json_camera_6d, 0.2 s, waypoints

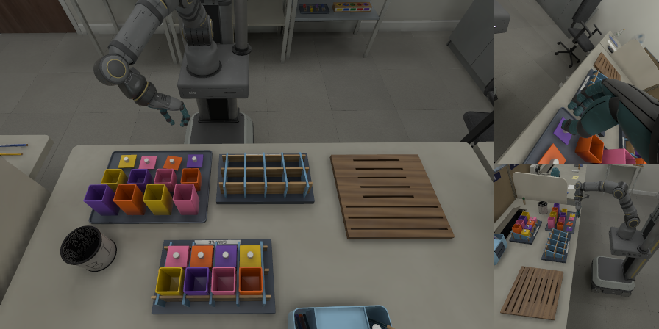R -205 -126 759, 1 55 84, 100 -1 0, 17, tips 13 25 105, 20 54 105, 5 54 105. Base. Camera 694, -1 -55 -83
{"arm": {"position": [-0.205, -0.126, 0.759], "rotation": [-0.006, -0.837, 0.548, 1.000, -0.008, -0.002], "gripper": 0.017, "thumb": [0.013, 0.025, 0.105], "index": [0.020, 0.054, 0.105], "middle": [0.005, 0.054, 0.105]}, "base": [0.000, 0.000, 0.000]}

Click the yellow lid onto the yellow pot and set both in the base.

{"arm": {"position": [-0.205, -0.126, 0.759], "rotation": [-0.006, -0.837, 0.547, 1.000, -0.008, -0.001], "gripper": 0.037, "thumb": [0.012, 0.003, 0.107], "index": [0.017, 0.078, 0.107], "middle": [0.004, 0.039, 0.085]}, "base": [0.000, 0.000, 0.000]}
